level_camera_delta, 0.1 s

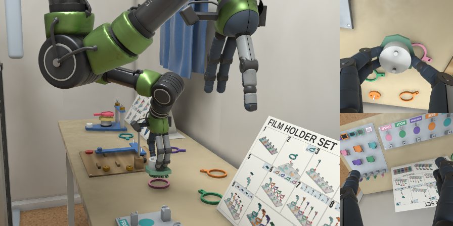R 98 89 571, -1 100 1, -22 -1 98, 126, tips 0 -75 146, 12 74 147, -12 74 147. L -27 379 1048, 1 100 -4, -41 4 91, 44, tips 0 30 145, 12 -31 147, -12 -30 146. Base. Camera 481, 1 22 98, 100 -3 0

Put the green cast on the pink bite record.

R500500500500500500500t500500500i500500500m500500500 L501462552501501500485t500479493i500519495m500518495 B500500500
